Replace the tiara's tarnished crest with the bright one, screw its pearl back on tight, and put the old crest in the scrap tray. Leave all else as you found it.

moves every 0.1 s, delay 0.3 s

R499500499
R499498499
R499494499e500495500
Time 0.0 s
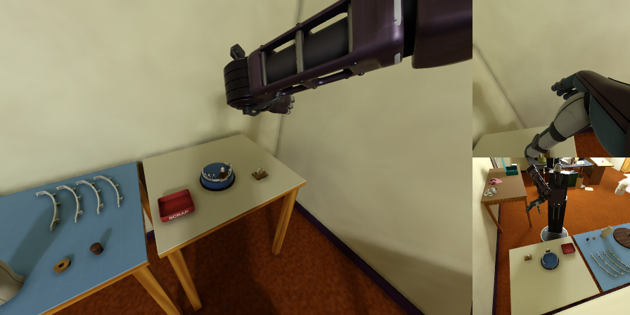C534 R519532361488553584598492519081t513490603i518589604m503590605r489590602l476588586e547493276 E495534

R499489499e500489500
R499483499e500483501
R498479499e500479500
R498474499e500477500
R499472499e500476499
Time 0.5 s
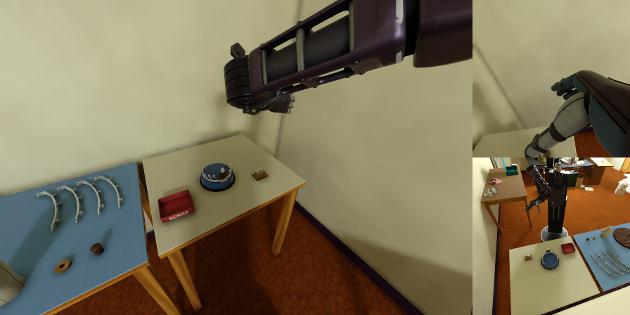C534 R520532361488554584598492519081t513490603i518589604m503590605r489590602l476588586e548493275 E495534

R499471499e500476499
R499474499e500476499
R498476499e500477500
R499478499e500477501
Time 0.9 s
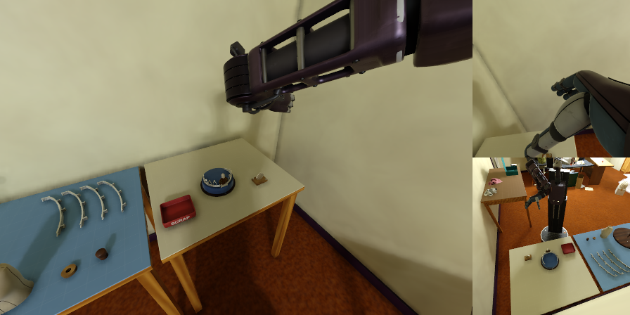C534 R519531361488554583598492519081t513490603i518589604m503590605r489590602l476588586e548492275 E495534

R499477500e500477501
R499476500e500476500
R498475499e499476500
R498476499e500476500
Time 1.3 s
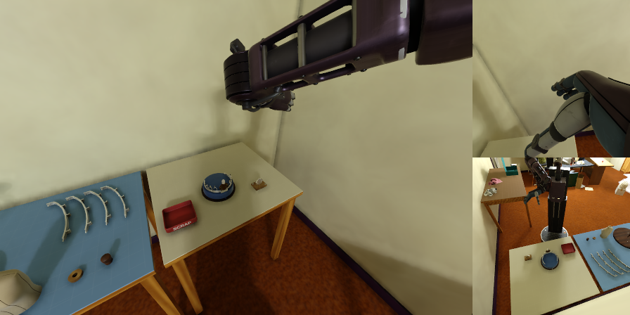C534 R519530361488554584598492519081t513490603i518589604m503590605r489590602l476588586e548491275 E495534

R499476499e500476500
R499476499e500476500
R499476499e500476500
R498476499e500476500
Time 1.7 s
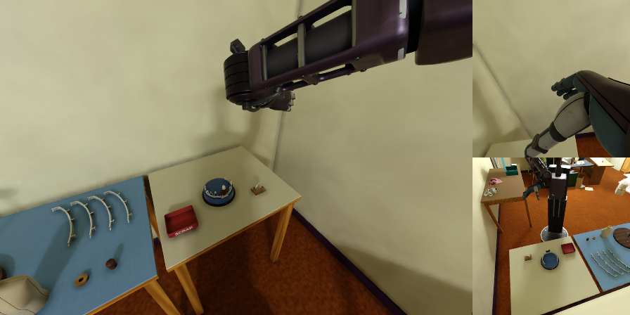C534 R519530361488554584598492519081t513490603i518589604m503590605r489590602l476588586e548491275 E495534

R498476499e500476500
R498476499e500476500
R499476499e500476500
R499476499e500476500
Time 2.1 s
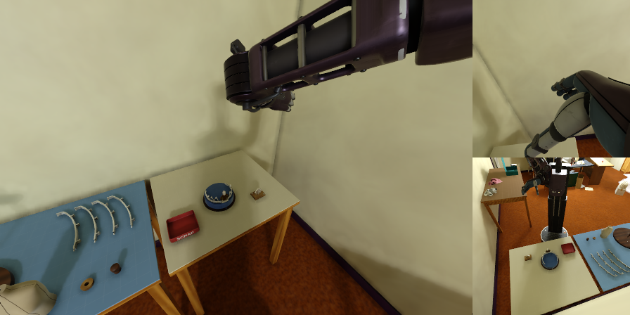C534 R519530361488554584598492519081t513490603i518589604m503590605r489590602l476588586e548492275 E495534

R499476499e500476500
R499476499e500477500
R499479499e500477501
R498484499e499479502
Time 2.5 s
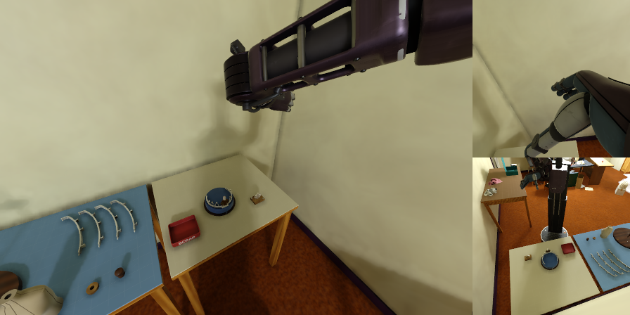C534 R519531361488554584598492519081t513490603i518589604m503590605r489590602l476588586e548492275 E495534

R498490499e499486502
hold
hold
hold
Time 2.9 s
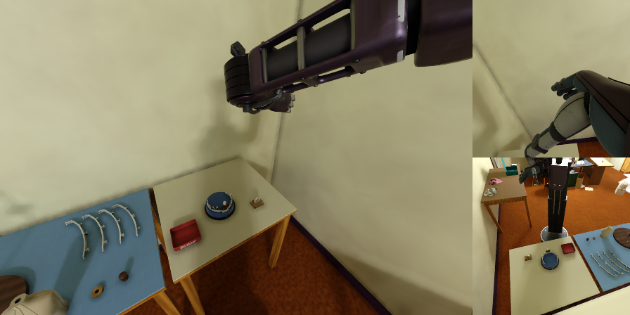C534 R520531361488554584598492519081t513490603i518589604m503590605r489590602l476588586e548492275 E495534

R499498499 B501498503
B505494511
B511488523
B516482535
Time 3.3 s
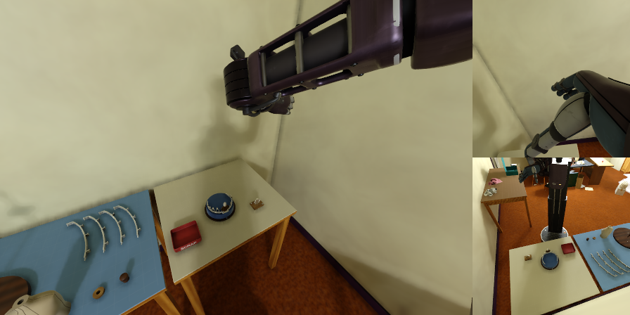C534 R519532361488554584598492519081t513490603i518589604m503590605r489590602l476588586e547493276 E495534

B521476546
B526472555
B530468563
B533465569
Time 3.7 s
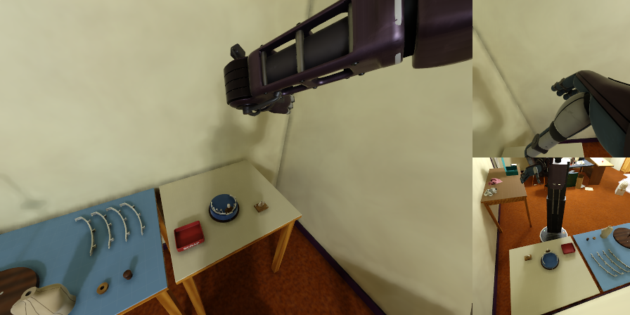C534 R520532361488553584598492519081t513490603i518589604m503590605r489590602l476588586e548493279 E495534

B536462575
B538461579
B539460581
B539460580
